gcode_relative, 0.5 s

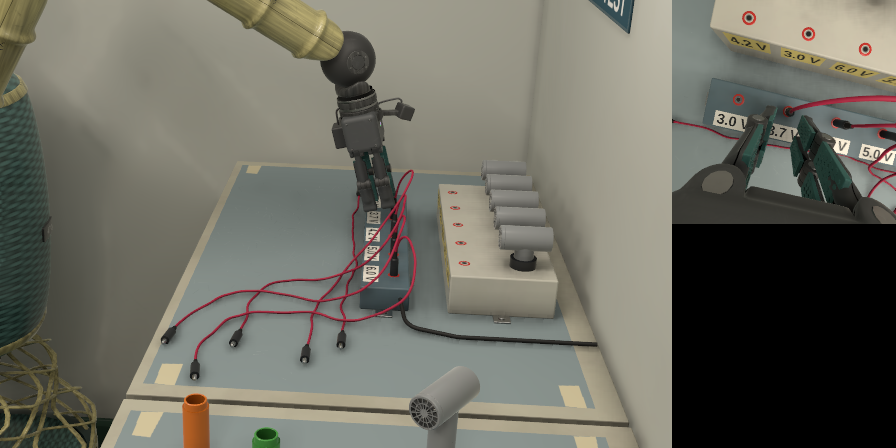R 781 -135 77, 25 0 -97, -14 -99 -4, 31. Camera 644 -1654 627, 4 93 -37, 100 -3 3

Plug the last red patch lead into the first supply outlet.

G91 G1 X-16.7 Y14.5 Z45.6 A12.6 B9.2 C-11.8 S30.5
